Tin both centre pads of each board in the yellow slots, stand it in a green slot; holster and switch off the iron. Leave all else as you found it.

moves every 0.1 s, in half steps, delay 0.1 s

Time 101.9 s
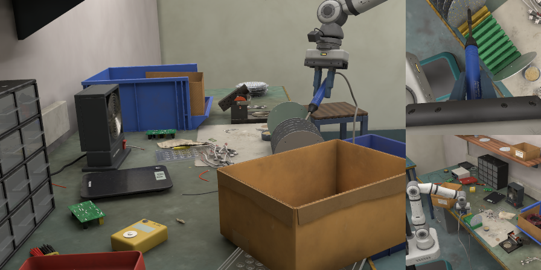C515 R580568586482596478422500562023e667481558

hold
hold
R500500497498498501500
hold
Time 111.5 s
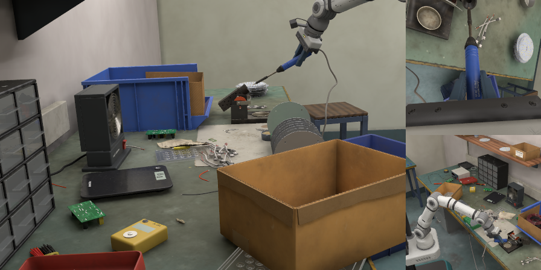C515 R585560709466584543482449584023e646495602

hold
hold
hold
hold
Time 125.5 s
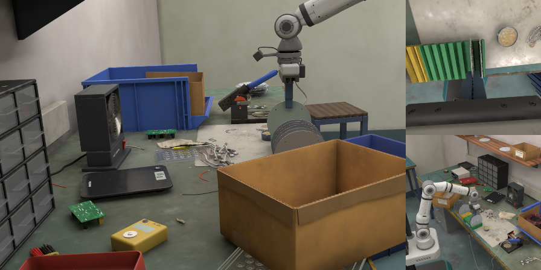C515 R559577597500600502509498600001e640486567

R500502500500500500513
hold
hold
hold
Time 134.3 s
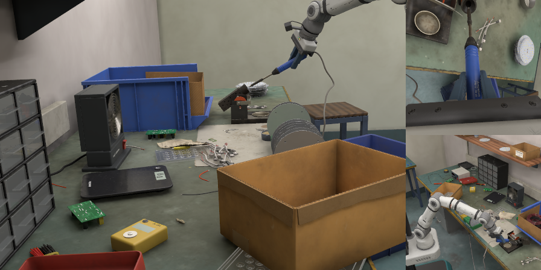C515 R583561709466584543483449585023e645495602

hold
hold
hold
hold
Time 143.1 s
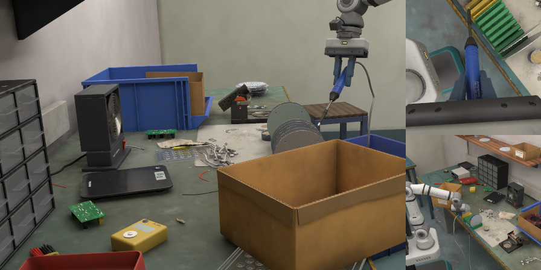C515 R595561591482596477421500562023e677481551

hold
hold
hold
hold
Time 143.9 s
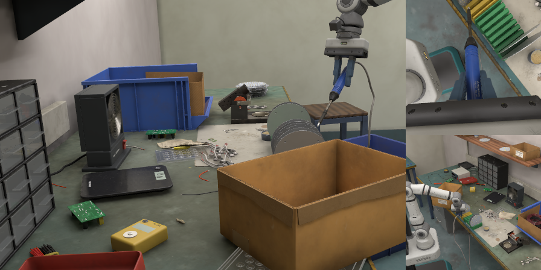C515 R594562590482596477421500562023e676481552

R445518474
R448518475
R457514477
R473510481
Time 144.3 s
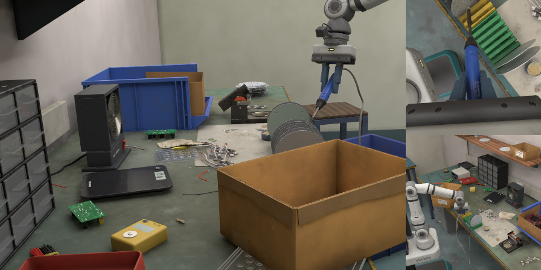C515 R583566585483596477421500562023e670481556

R485508484
R492506486
R495502486
R499500488
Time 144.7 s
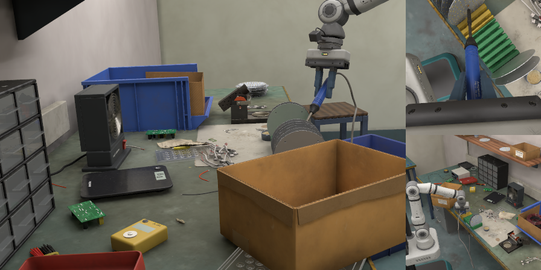C515 R579568582482596477421500562023e668481557

R500500490
hold
hold
hold
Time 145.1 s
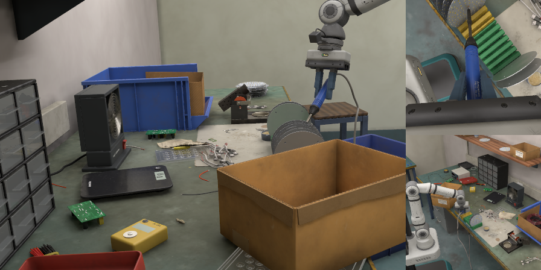C515 R579568580482596478422500562023e669481557

hold
hold
hold
hold
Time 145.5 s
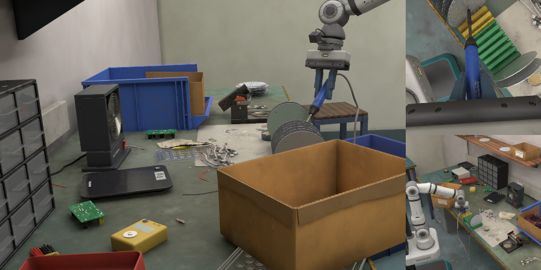C515 R579568580482596478422500562023e669481557

hold
hold
hold
hold
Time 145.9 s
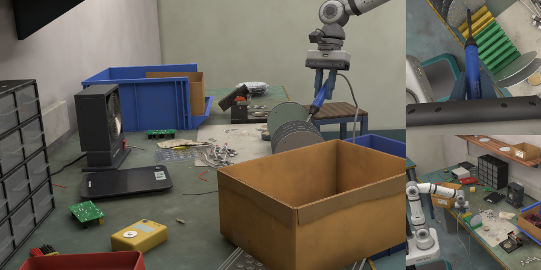C515 R579568580482596478422500562023e669481557

hold
hold
hold
hold
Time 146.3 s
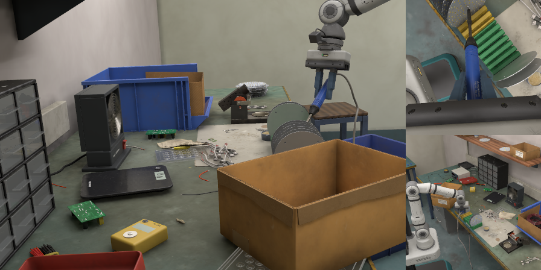C515 R579568580482596478422500562023e669481557

R500498500
R499498506
R501502512
R503510510
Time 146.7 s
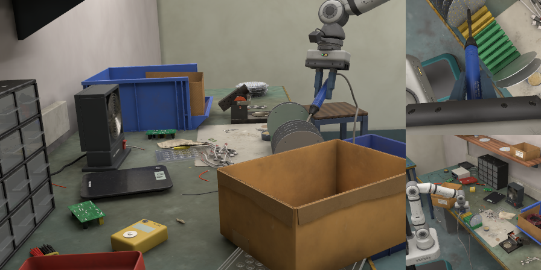C515 R579568581482596478421500562023e669481557

R501516504
R499514498
R501510494
R501504492
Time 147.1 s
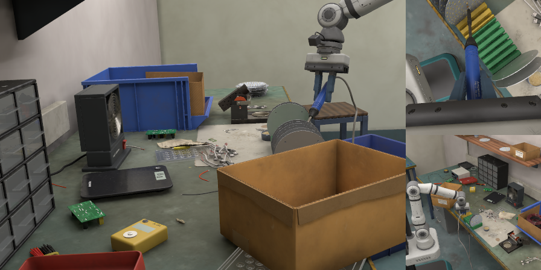C515 R579571582482596477421500562023e667481558

R498500491
hold
R500500497498500501500
hold
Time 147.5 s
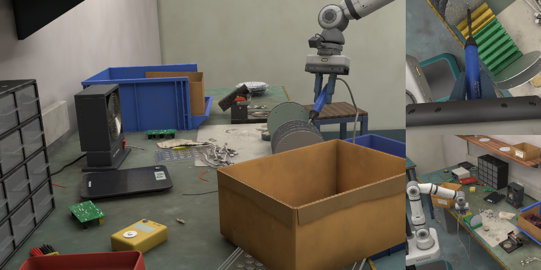C515 R579571581482596478422500562023e668481557

R500498497
hold
hold
hold
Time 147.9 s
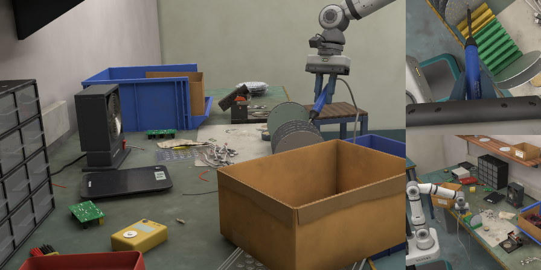C515 R579571581482596478422499562023e668481557

hold
hold
hold
hold
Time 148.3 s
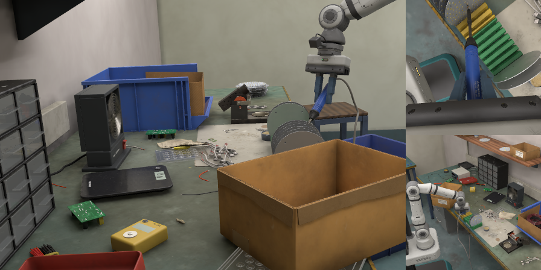C515 R579571581482596478422499562023e668481557

hold
hold
hold
hold
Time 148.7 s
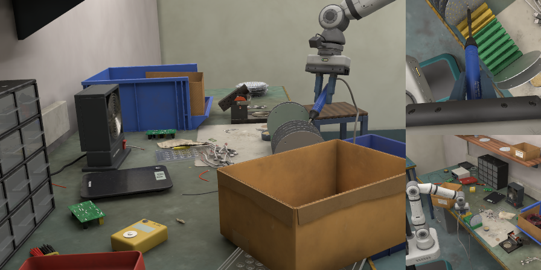C515 R579571581482596478422499562023e668481557

R500498500
R502498506
R505496514
R513492520
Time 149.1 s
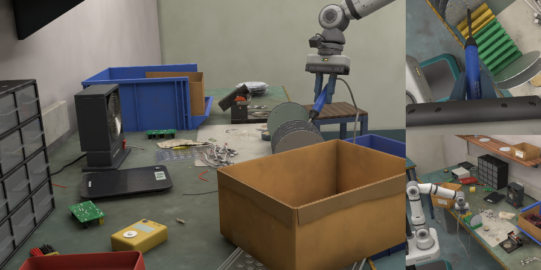C515 R579571581482596477422500562023e668481557

R523484520
R536476523
R546470527
R549470528
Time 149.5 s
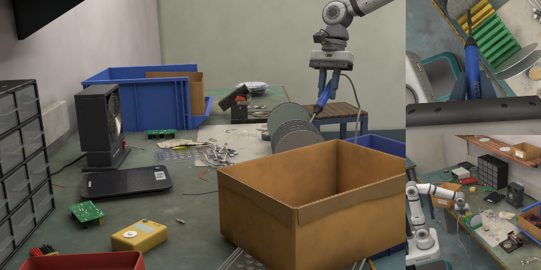C515 R584568586481596477422500562023e671481556

R546472527
R536478520
R525484513
R512492506
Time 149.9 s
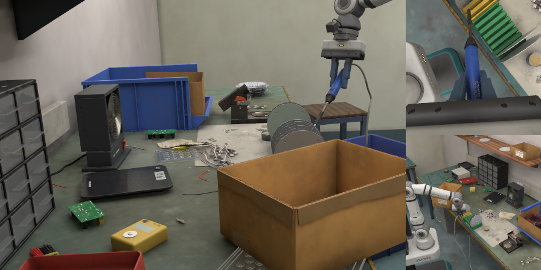C515 R593562591481596477422500562023e676481552

hold
R500498500
hold
hold
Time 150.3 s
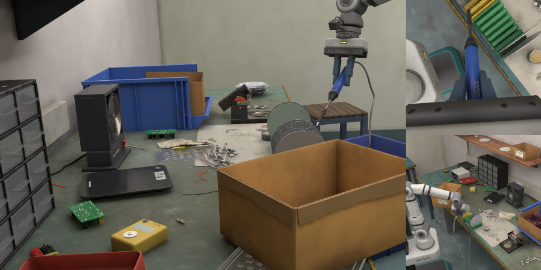C515 R595561592482596477422500562023e677481551

hold
hold
hold
hold
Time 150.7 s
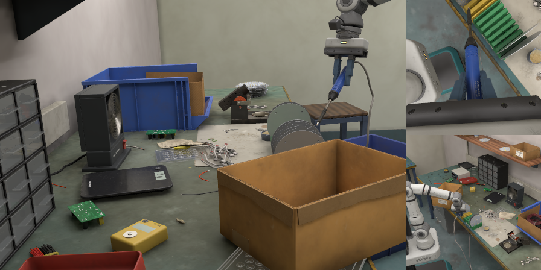C515 R595561592482596477422500562023e677481551

hold
hold
hold
hold
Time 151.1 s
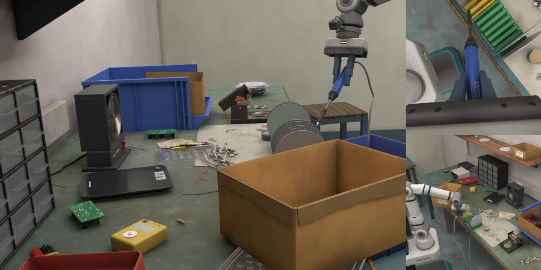C515 R595561592482596477422500562023e677481551

hold
hold
hold
hold
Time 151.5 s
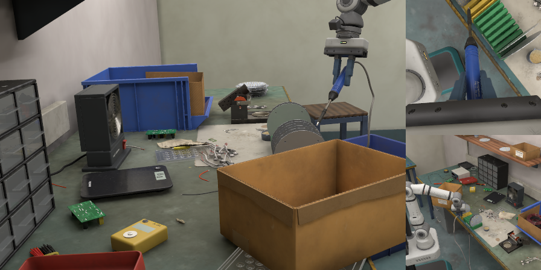C515 R595561592482596477422500562023e677481551

R504494515
R510490533
R519484554502502499500
R524478570503504500500
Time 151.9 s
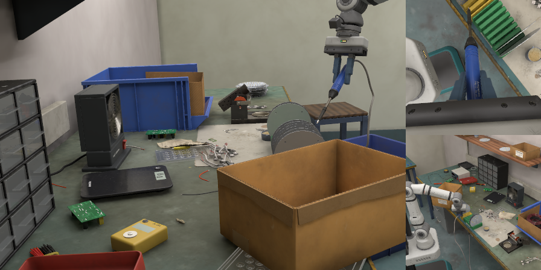C515 R596560595482596477421500562023e676481551

R528474585503504500500
R531472595503504500500
R530472598504506502500
R529476596507508502500
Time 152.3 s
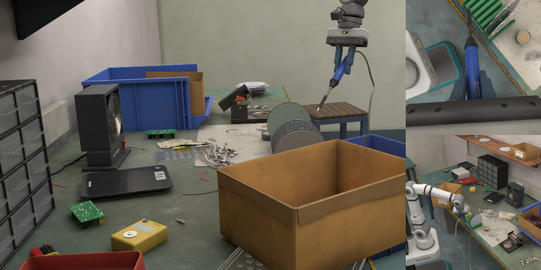C515 R602554615480596479424498565023e670481556

R524480593508508501500
R520482591510510503500
R514486590511514504500
R512488587511516504500
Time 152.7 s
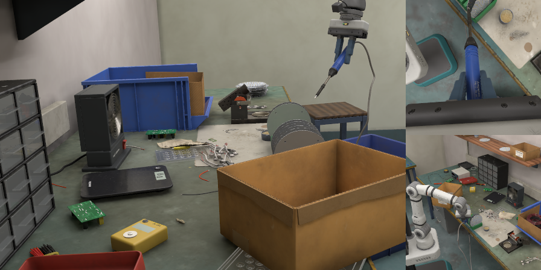C515 R607550632477596485428493569023e666481562

R505492585511516504500
R499496584512516506500
R496498579512516506500
R492500577512516506500
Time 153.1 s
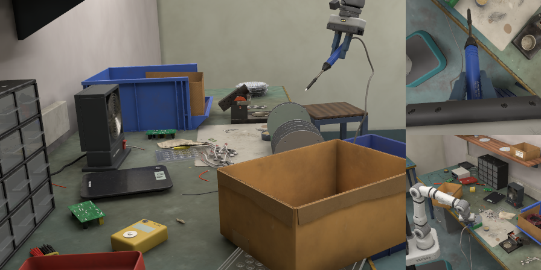C515 R608549653472596497438484577023e662482572

R486502574513518507500
R483504573513518507500
R482504572514518505500
R479506572514518505500
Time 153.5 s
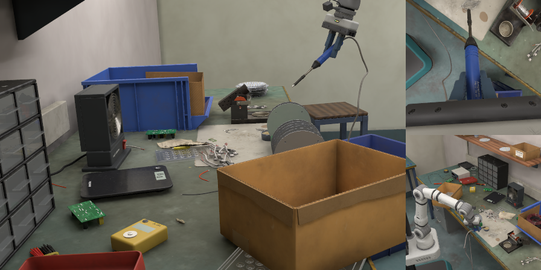C515 R606549667468594508448475581023e660483578

R478508570513518507500
R478510570513518507500
R478510570513518507500
R474510568513518507500
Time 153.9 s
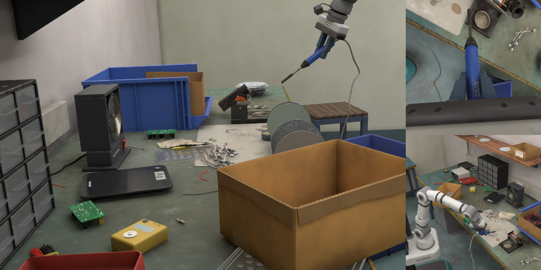C515 R601551685466591523462464585023e656486587

R474510568515518506500
R473514569514518505500
R470514566512518506500
R467518558511516507500
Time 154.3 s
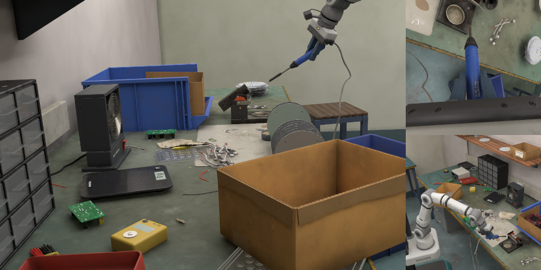C515 R595554700466587536475455586023e651490596

R463520541508510504500
R461522528506506501500
R465522517503504500500
R473518508501502502500
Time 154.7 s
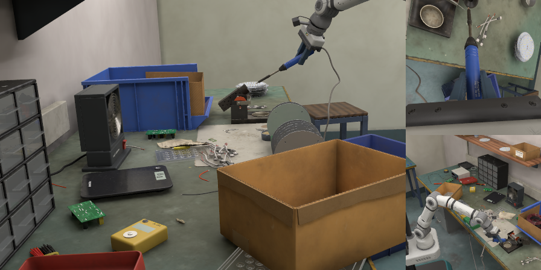C515 R588558708466584542482450585023e648493600

R486510501
hold
hold
hold
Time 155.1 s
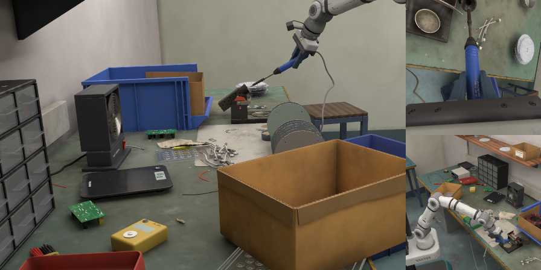C515 R584561709466584543483449585023e645495602

hold
hold
hold
hold
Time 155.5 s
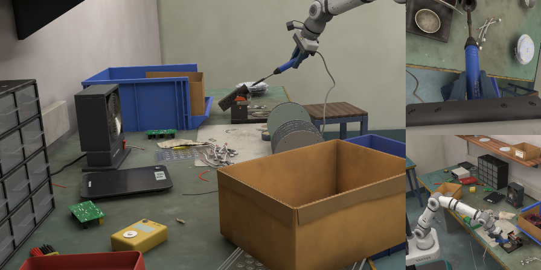C515 R584561709466584543483449585023e646495602

hold
hold
hold
hold
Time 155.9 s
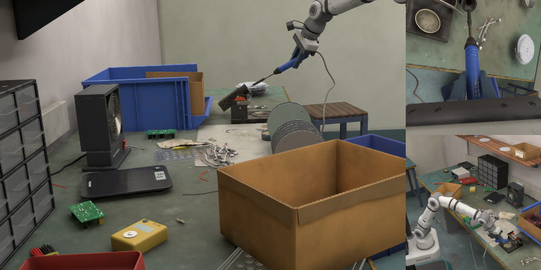C515 R584561709466584543483449585023e646495602

R488506501
R472514504
R456522506
R449526506
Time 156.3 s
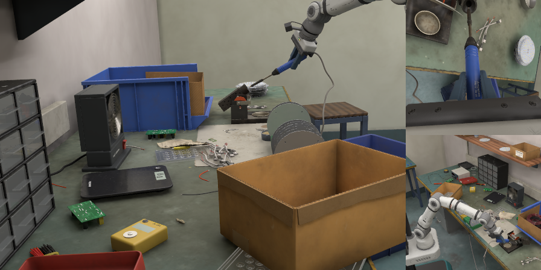C515 R581562709466584543483450585023e644496603

R444528506
R439530506
R441530508
R445528507
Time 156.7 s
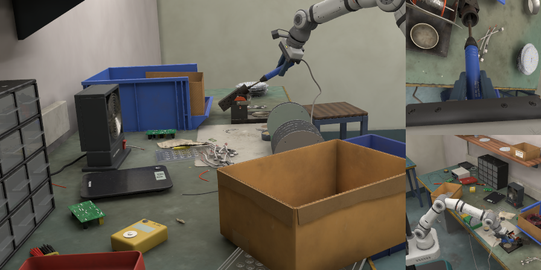C515 R568569711466584543483450585023e635503609

R454524505
R462518504
R474512502
R481508502
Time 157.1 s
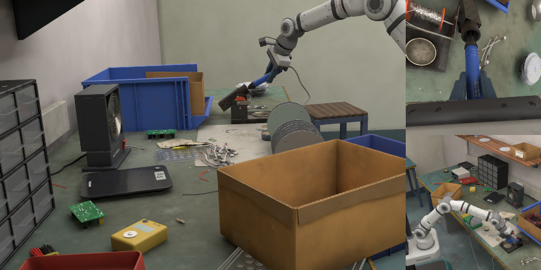C515 R559574712466584543483450585023e631507612

R486506501
R488504501
R494502499
R497502500500500500518
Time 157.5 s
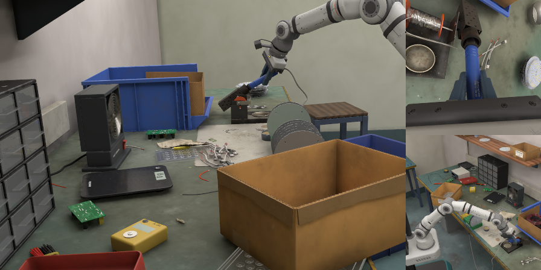C515 R556576712466584543483450585023e628509613

R500500500
hold
hold
hold
